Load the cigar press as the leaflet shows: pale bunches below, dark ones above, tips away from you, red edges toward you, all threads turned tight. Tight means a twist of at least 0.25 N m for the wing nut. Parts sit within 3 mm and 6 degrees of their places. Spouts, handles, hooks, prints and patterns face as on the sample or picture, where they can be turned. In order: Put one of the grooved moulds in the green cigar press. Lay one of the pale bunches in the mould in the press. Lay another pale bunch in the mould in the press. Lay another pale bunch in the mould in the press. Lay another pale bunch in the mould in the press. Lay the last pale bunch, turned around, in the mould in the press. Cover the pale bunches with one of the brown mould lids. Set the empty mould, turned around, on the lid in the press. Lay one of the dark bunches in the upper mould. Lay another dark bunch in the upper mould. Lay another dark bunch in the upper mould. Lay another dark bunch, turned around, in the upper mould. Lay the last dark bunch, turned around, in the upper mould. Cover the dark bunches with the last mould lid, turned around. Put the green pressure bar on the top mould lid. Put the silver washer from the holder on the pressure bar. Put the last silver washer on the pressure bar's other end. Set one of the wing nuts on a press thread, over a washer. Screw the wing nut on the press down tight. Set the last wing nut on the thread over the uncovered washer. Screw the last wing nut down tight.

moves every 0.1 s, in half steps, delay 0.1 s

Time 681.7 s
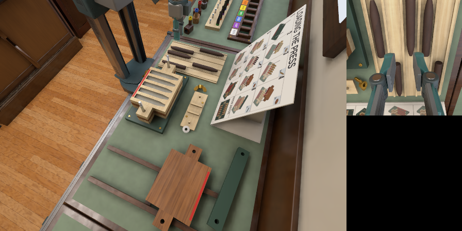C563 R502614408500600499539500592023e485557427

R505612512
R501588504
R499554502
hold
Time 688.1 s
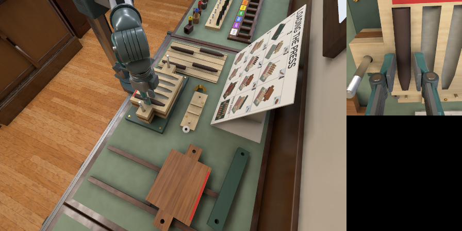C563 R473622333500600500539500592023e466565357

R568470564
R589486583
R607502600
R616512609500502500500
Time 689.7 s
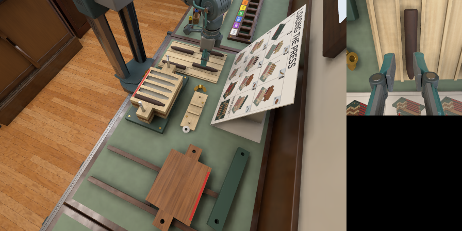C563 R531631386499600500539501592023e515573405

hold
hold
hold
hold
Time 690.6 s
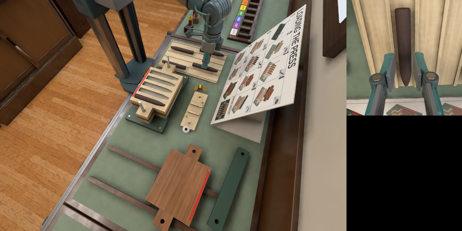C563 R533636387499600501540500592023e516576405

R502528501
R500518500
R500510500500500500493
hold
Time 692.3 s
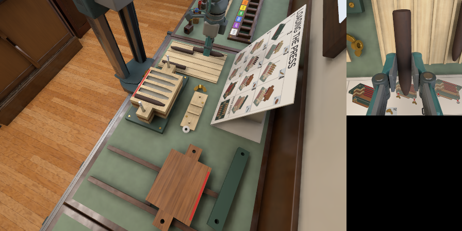C563 R531615386499600501540500592018e515559404

R417448431
R402468418
R389486407
R382494403
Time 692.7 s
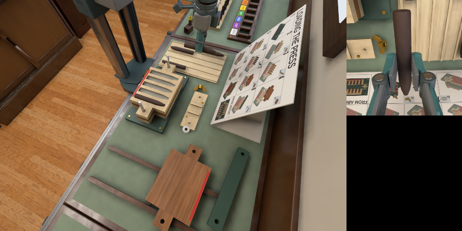C563 R520604377500600501540500592018e505550396

R379498400
R379500400
R381502401
R384506404
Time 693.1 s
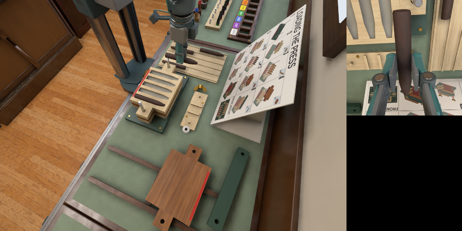C563 R501604362500600501540499592018e489550383

R392518411
R404534421
R422554437
R442570452
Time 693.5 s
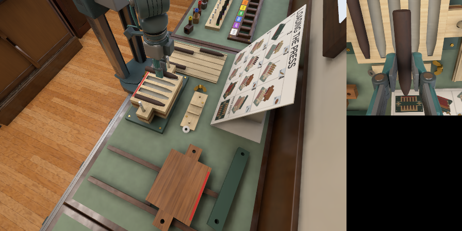C563 R484606347500600501540499592018e475551370

R462570469
R478560482
R490538493498500499500
hold
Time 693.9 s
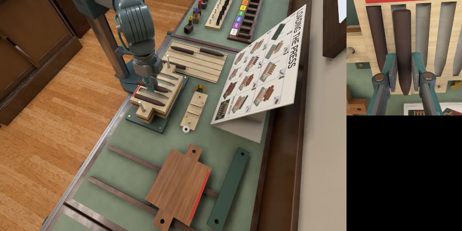C563 R476616341500600501540499592018e469560364

hold
hold
hold
R501504498
R501510498
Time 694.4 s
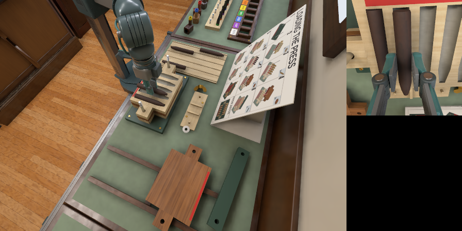C563 R476619341500600500540500592018e468562365

R501520498502498501500
R501526498501498503500
R501526498
R501520498
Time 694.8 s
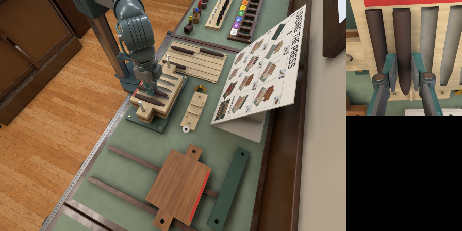C563 R476621341500600501539500592018e468564364

R500514500
R500506500500500500505
hold
hold
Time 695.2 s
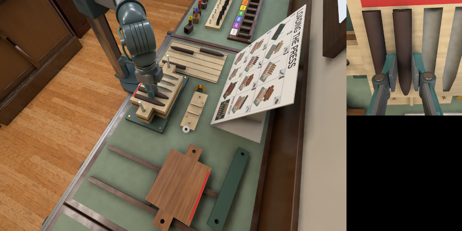C563 R476624340499600501539500592018e469567364

hold
hold
hold
hold
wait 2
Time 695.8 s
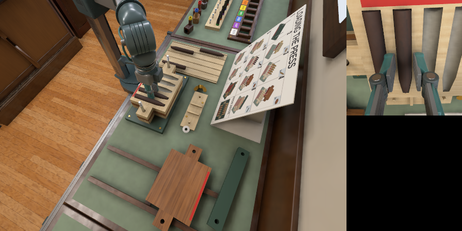C563 R476624340499600501539500592023e469567364

R500490500500496500500
R501478503500488500500
R511462512500466500500
R522450524501440498500
R542456545501412498500
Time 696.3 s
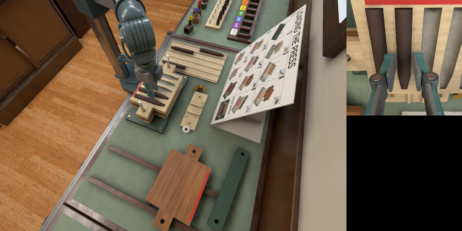C563 R476621341499600501533500594023e469564364

R559470565503392499500
R576492583502382501500
R585510595502378501500
R595522604503374499500
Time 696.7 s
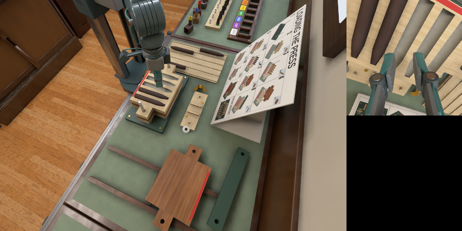C563 R484615349499600501483499598023e475560372

R599530610503372499500
R602532613503370499500
R602534613501370498500
R602532613501370498500
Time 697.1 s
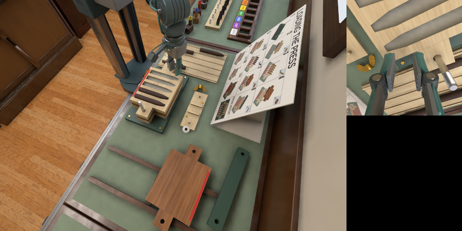C563 R499619365498600501425498566023e488563387

R602534613503370497500
R602534613503370499500
R604534614503370499500
R604532615503368499500
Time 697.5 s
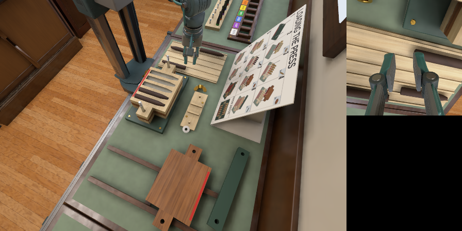C563 R516625383499600500400499502023e501567402

R602532615503370499500
R599532610503374499500
R593530602503382499500
R576524583503404499500
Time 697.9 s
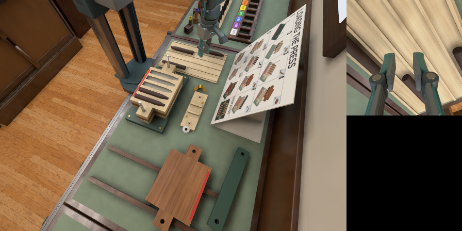C563 R532630400499600500422499437023e514572417

R556518562503428499500
R532510538503458499500
R515506518501478498500
hold
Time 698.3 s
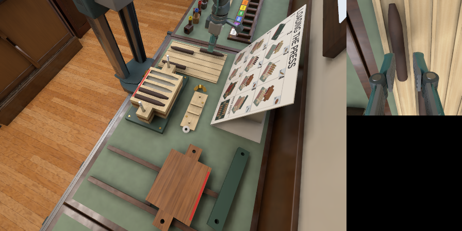C563 R542633411499600500457500410023e523574426

hold
hold
hold
R502506501
R503512499
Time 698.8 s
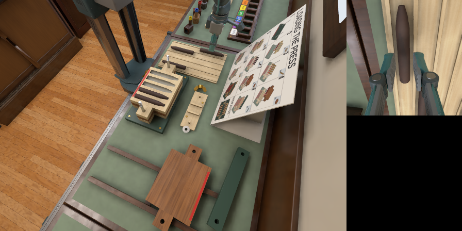C563 R543633412499600500461500408023e523575427

R504526499
R504534499
R502536501
R502530501
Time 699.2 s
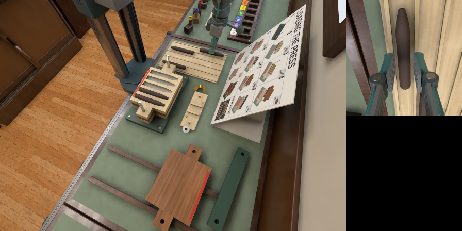C563 R543637412499600500461500408023e524577427

hold
R500508500502502501493
R500504500
hold
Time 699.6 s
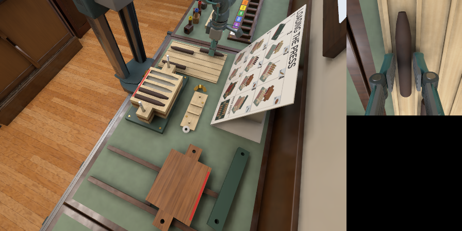C563 R543640412499600501460500408021e524580427

R500502500500500500500
R500500500
R500492500
R500478500
R500446500
R500414500
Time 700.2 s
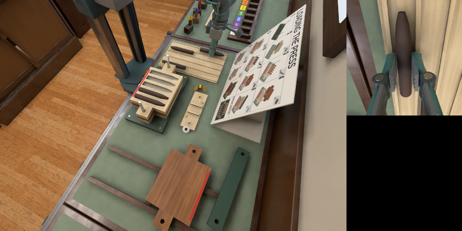C563 R543639412499600501460501408018e524580427

R497384497
R494366494
R484368484
R471378472
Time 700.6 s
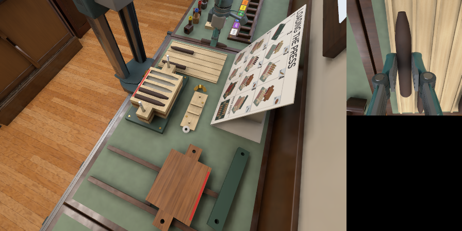C563 R543624412499600501460500408018e524567427

R454402454
R437426435
R418454417
R404474402
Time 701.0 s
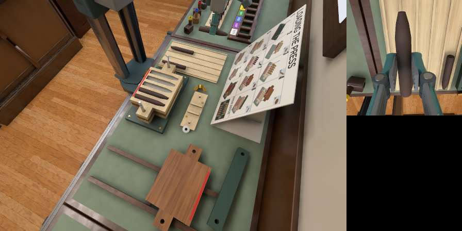C563 R537607406499600501460501408018e519553422

R394488392500498500500
R388494386
R386498385
R384500385498500499500
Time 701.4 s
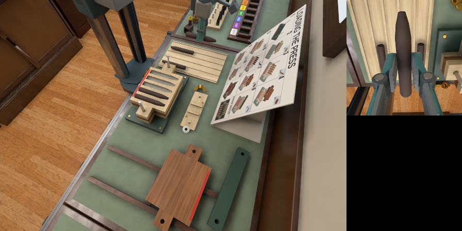C563 R522604390500600501461501408018e506550408

R384502385
R384502385
R386504385
R389506388
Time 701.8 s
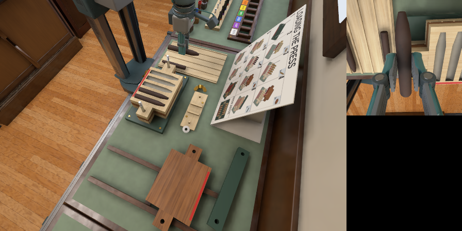C563 R504604372500600501461501408018e490550393

R397518397
R408530407
R425552425
R443570444
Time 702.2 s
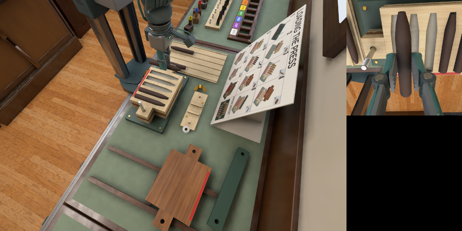C563 R487606356500600501461501408018e477552378

R464572463
R480562479
R490540491
hold
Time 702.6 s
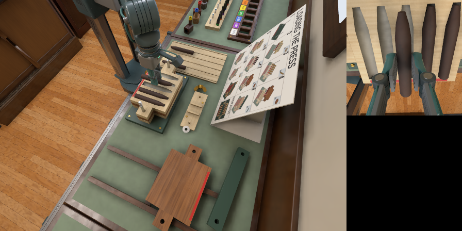C563 R480616349500600501461501408018e471560372

hold
hold
hold
R501504498500498500500
R501510498
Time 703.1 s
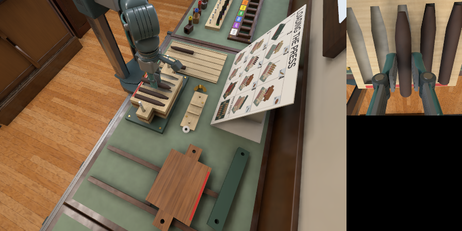C563 R479619348500600500461500408018e470562372

R501518498
R501524498
R503524499
R503520499
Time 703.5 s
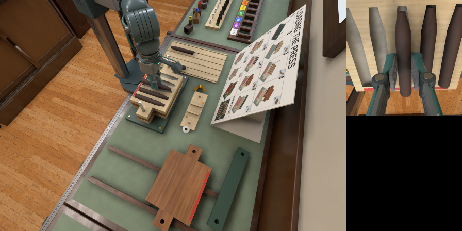C563 R479621348500600501461500408018e471564371

hold
R500506500500500500505
hold
hold
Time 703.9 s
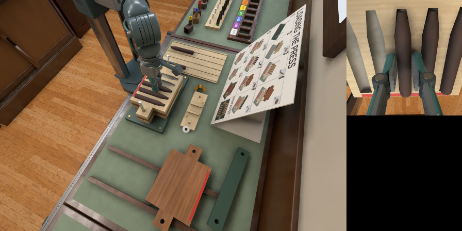C563 R479623348500600501461500408018e471566371

hold
R500498500
R500490500
R500476500
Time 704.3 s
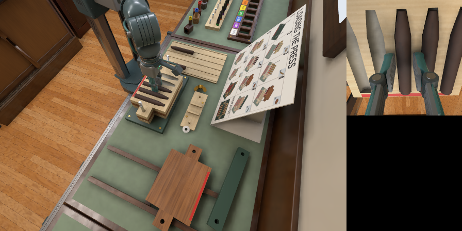C563 R479623348500600501461500408023e471567371

R499446502
R499416502
R503392509
R507386519
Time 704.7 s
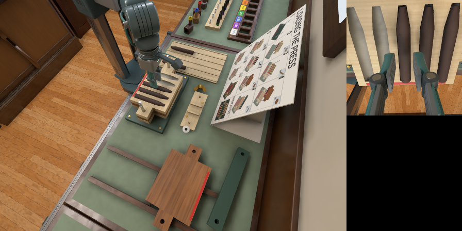C563 R479615348500600500461500408024e471561371

R514402540
R522426562
R531460588
R539488607
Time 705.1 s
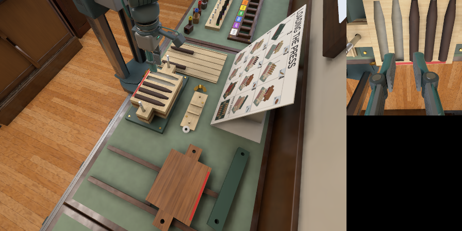C563 R482600354500600500461500408024e472547376

R542512623
R547526635
R549534642
R550538644500502500500
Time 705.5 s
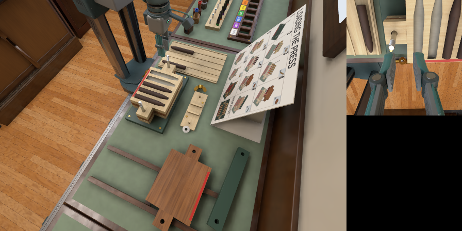C563 R488601373500600500461500408024e477547392

R550540644
R551542642
R548546637
R546552630
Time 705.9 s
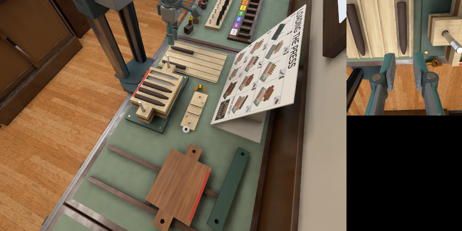C563 R497608395499600500461500408023e482553413

R540564616
R534578597
R525592573
R517600552
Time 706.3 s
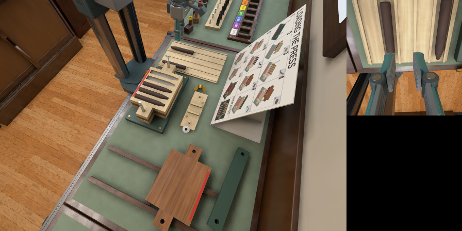C563 R503618413499600500461500408024e487561430

R511590531
R507572517
R504544508
hold
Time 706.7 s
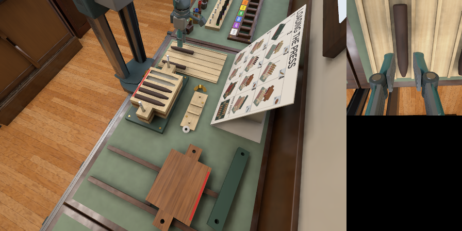C563 R505632418500600500461500408024e488572436

R499508502
hold
hold
hold
R500506500
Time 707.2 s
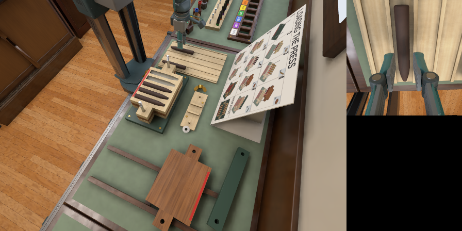C563 R505633419500600500461500408024e488574436

R502514501
R502526501
R502536501
R502536501
